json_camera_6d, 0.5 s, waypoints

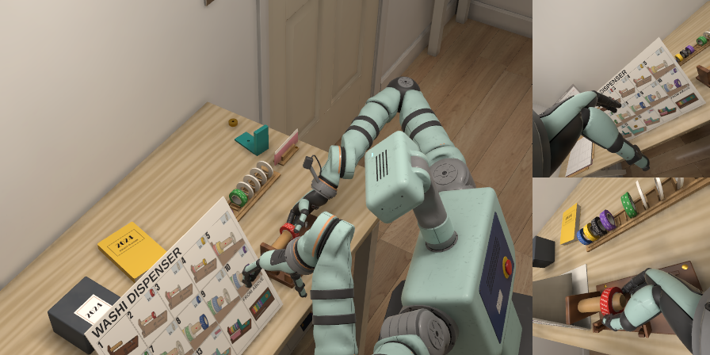R 60 128 1970, -35 78 -52, -46 34 82, 26, tips 14 13 104, 12 65 105, 5 38 53. L 18 197 1538, 2 71 70, 95 22 -24, 81, tips 13 10 103, 18 -89 104, 3 -90 105. Base. Camera 1533, -1 -71 -70
{"right": {"position": [0.060, 0.128, 1.970], "rotation": [-0.818, -0.524, -0.237, -0.456, 0.341, 0.822], "gripper": 0.026, "thumb": [0.014, 0.013, 0.104], "index": [0.012, 0.065, 0.105], "middle": [0.005, 0.038, 0.053]}, "left": {"position": [0.018, 0.197, 1.538], "rotation": [0.324, -0.666, 0.672, 0.946, 0.216, -0.242], "gripper": 0.081, "thumb": [0.013, 0.010, 0.103], "index": [0.018, -0.089, 0.104], "middle": [0.003, -0.090, 0.105]}, "base": [0.000, 0.000, 0.000]}

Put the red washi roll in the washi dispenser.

{"right": {"position": [0.056, 0.127, 1.969], "rotation": [-0.812, -0.535, -0.232, -0.460, 0.342, 0.819], "gripper": 0.011, "thumb": [0.015, 0.025, 0.102], "index": [0.013, 0.056, 0.104], "middle": [0.005, 0.038, 0.053]}, "left": {"position": [0.018, 0.197, 1.538], "rotation": [0.324, -0.666, 0.672, 0.946, 0.216, -0.242], "gripper": 0.081, "thumb": [0.013, 0.010, 0.103], "index": [0.018, -0.089, 0.104], "middle": [0.003, -0.090, 0.105]}, "base": [0.000, 0.000, 0.000]}
